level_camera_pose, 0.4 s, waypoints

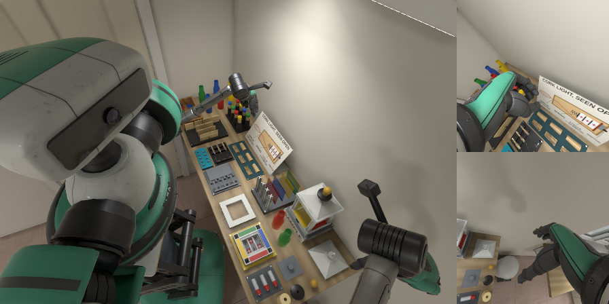R 326 509 105, 0 100 0, 100 0 -3, 96, tips 15 -12 123, 21 106 124, 4 106 125, -13 107 122, -28 104 102. L 118 662 755, 26 96 -13, -16 -9 -98, 12, tips 15 -33 124, 24 -61 125, 6 -60 125, -10 -40 66, -21 -39 60. Base. Camera 894, 1 78 62, 100 -1 0
R582627276500600500600500497096t500500500i500500500m500500500r500500500l500500500 L529666439526596487484491402012t500500500i500500500m500500500r500500500l500500500 B500500500

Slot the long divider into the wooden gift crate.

L498671460512599498515496401012m500499500r499500500l501500499
